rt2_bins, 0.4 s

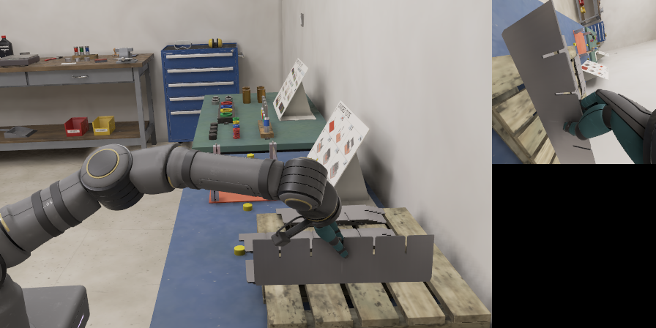R 672 58 1005, 50 -2 -87, 3 100 0, 0, tips 13 33 104, 20 45 105, 6 44 105. Base. Camera 483 -742 1444, 3 95 -32, 100 -4 -3

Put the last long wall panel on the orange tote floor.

0 120 128 129 128 128 128 255 128 128 128 128 128 128 128 128 128 128 128 128
